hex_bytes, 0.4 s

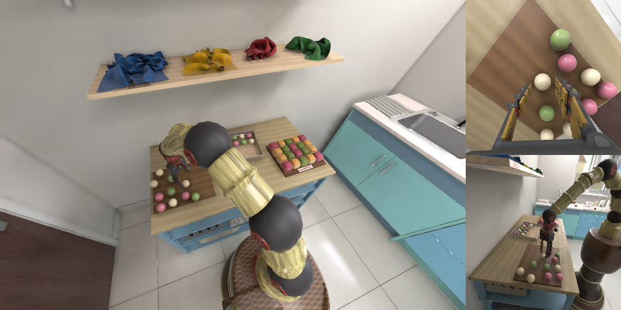R -290 804 472, 0 100 -1, -42 -1 -91, 56. Base. Camera 1742, 0 77 64, 100 0 0

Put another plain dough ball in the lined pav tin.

8097F989D80480A802941800800800
